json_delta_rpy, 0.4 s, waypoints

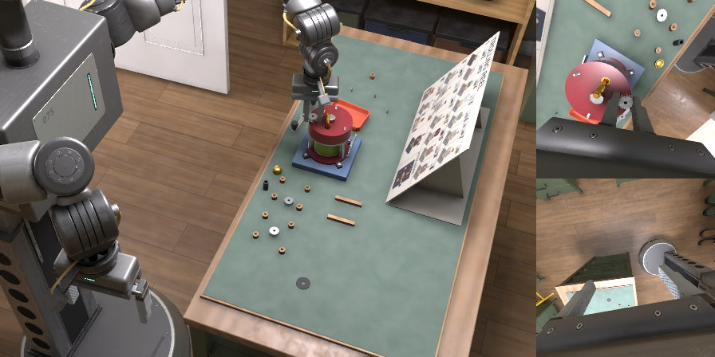R 442 -370 458, 0 0 -100, -99 -10 0, 110. L 509 438 161, 0 0 -100, -95 -31 0, 22. Base. Camera 868 -813 1418, -23 61 -76, 93 37 2

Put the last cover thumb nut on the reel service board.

{"right": {"position": {"x": -0.8, "y": -0.2, "z": -0.1}, "rotation": {"roll": 0.1, "pitch": -0.1, "yaw": 0.6}}, "left": {"position": {"x": -0.6, "y": 0.2, "z": 2.3}, "rotation": {"roll": 0.0, "pitch": 0.0, "yaw": 54.3}, "grip": 0.12}, "base": {"forward": -0.1, "left": 0.0, "turn_left": 0.0}}
